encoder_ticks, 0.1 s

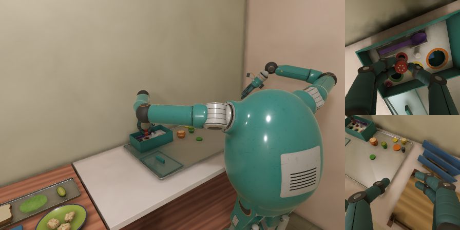R joints 68 82 -41 117 -82 62 -86, 476 -192 256, 41 49 -77, 76 -65 0, 53, tips 0 -36 145, 12 34 147, -12 35 147. L joints 67 73 -54 72 -94 85 -81, 539 462 100, 11 0 -99, -7 -100 -1, 20, tips 0 18 145, 12 -19 146, -12 -18 146. Torso joints 485. Base. Camera -783 638 689, 90 -24 -35, -28 -96 -6
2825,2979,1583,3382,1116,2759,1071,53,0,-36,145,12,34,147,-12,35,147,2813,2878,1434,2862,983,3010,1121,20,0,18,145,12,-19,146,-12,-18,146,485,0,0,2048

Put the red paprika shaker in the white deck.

2824,2979,1583,3382,1116,2758,1070,53,0,-35,145,12,34,146,-12,34,147,2813,2876,1433,2862,981,3010,1129,5,0,11,143,12,-13,144,-12,-13,145,485,0,0,2048
